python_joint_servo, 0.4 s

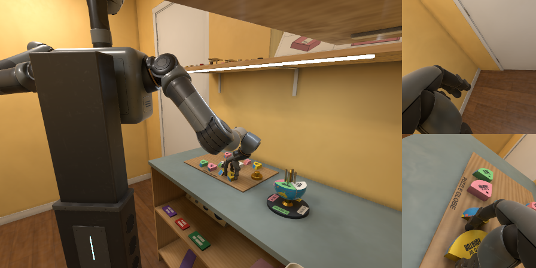R joints -36 36 20 106 74 -63 -59, 276 -481 30, -8 0 -100, 83 56 -6, 79, tips 17 27 124, 28 91 125, 6 153 101, -16 90 121. L joints -30 75 55 131 84 -82 23, 416 444 463, 0 -1 -100, -100 -1 0, 96, tips 17 13 122, 29 -106 123, 6 -107 125, -18 -107 121. Torso joints 805. Base. Camera -666 -384 495, 97 7 -25, 6 -100 -1
right.servo_j([-0.630, 0.621, 0.347, 1.848, 1.290, -1.100, -1.037])
right.gripper.move(0.079)
right.move_thumb(0.017, 0.027, 0.124)
right.move_index(0.028, 0.091, 0.125)
right.move_middle(0.006, 0.153, 0.101)
right.move_ring(-0.016, 0.090, 0.121)
left.servo_j([-0.532, 1.305, 0.964, 2.292, 1.471, -1.439, 0.400])
left.gripper.move(0.096)
left.move_thumb(0.017, 0.013, 0.122)
left.move_index(0.029, -0.106, 0.123)
left.move_middle(0.006, -0.107, 0.125)
left.move_ring(-0.018, -0.107, 0.121)
torso.move(0.805)
base.move(0.000, 0.000, 0.000)

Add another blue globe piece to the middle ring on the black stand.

right.gripper.move(0.062)
right.move_thumb(0.016, 0.032, 0.123)
right.move_index(0.026, 0.083, 0.125)
right.move_ring(-0.016, 0.087, 0.121)
